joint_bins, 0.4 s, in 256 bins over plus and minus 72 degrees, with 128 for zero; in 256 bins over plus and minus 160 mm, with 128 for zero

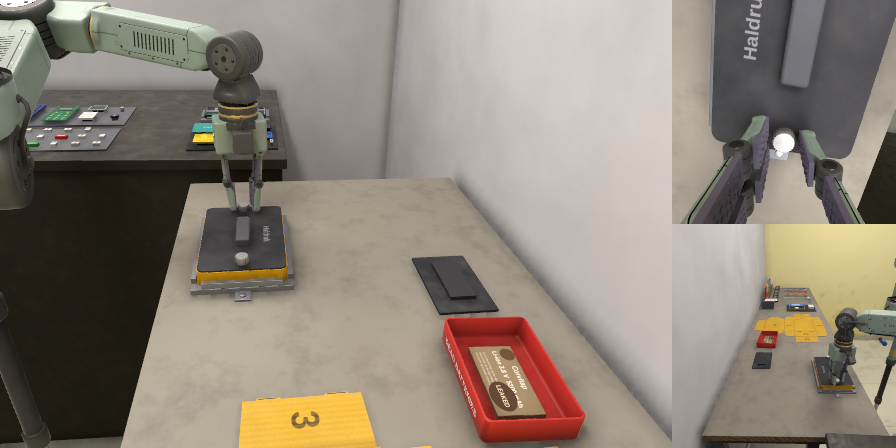R joints -100 108 83 127 72 85 -125, 536 210 61, 0 0 -100, -99 -15 0, 26. Torso joints 615. Base. Camera 566 -630 459, 14 87 -47, 99 -14 3

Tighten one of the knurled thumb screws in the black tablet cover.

127 133 131 128 125 123 72 32 128 128 128 128
